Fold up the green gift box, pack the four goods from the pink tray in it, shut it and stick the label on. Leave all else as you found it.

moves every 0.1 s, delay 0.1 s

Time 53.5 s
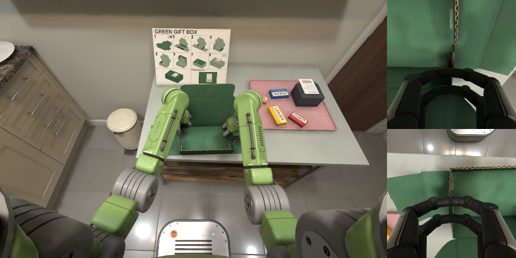C557 R547674354500600507400500498000t519494628i518505630m482505630r482495631e549626276 L486674369500597526400500497000t518505628i518495628m482494630r482504629e463622280 E500557

R499514509494500500500i500478484m500478483r500522483
R497513505496500500500t499513492i500478483r500523482
R495513502i500477483m500477482
R493515500m500476481r500524480
R492516499t500514492
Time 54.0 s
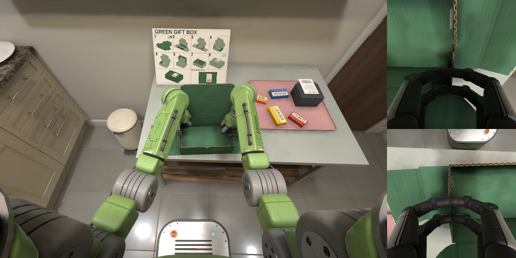C557 R546676358501600500400501498000t518494628i518504628m482505630r482495630e549624283 L486674370500596526400500497000t518505628i518495628m482494630r482504629e463622281 E500557

R493516499i500476483m500475481r500525481
Rt501515491i500476482m500475480r500526479
hold
Rt500516490i500475481m500474479r500527478
Ri500474480m500473478
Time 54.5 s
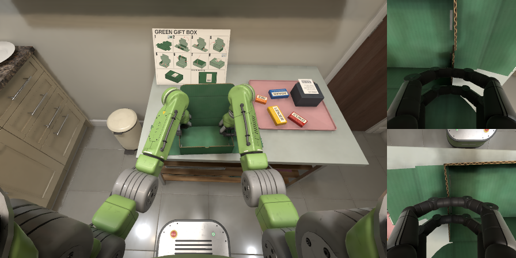C557 R544676359501600501400501498000t519494627i518504628m482505630r482495630e548624283 L486674370500596526400500497000t518505628i518495628m482494630r482504629e463622281 E500557

hold
L500508501
L500500501
L499490501
Rr500527478 L499481502
